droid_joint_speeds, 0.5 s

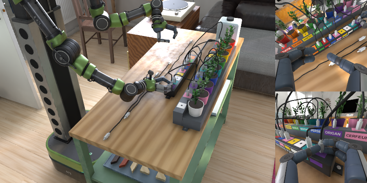R joints -15 18 42 106 -57 -33, 650 66 856, 87 50 -6, 50 -86 5, 4, tips 0 -9 127, 12 12 131, -12 12 131. L joints 38 1 102 53 -110 8, 530 353 947, 81 -24 -53, -47 -81 -35, 27, tips 0 22 130, 12 -22 131, -12 -22 131. Torso joints 678. Base. Camera 1040 -932 1627, -41 68 -61, 88 47 -6

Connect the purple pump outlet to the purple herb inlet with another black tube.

[0.00, -0.05, 0.18, -0.07, 0.03, 0.09, 0.98, 0.000, -0.038, 0.028, 0.000, 0.038, 0.022, 0.000, 0.038, 0.025, 0.00, 0.00, 0.01, 0.00, 0.00, 0.00, 0.78, 0.000, 0.000, 0.000, 0.000, 0.000, 0.000, 0.000, 0.000, 0.000, 0.000, 0.000, 0.000, 0.000]
